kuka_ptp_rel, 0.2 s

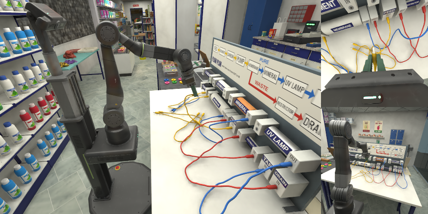R joints -11 14 90 -9 57 26, 540 0 243, 35 -7 -93, -19 -98 0, 12. Torso joints 387. Base. Camera 305 -789 635, 4 86 -51, 100 -7 -5

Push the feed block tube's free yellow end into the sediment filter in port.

PTP_REL {A1 -0.11, A2 6.07, A3 -7.11, A4 1.77, A5 -0.50, A6 -6.03}
GRIP(0.2)
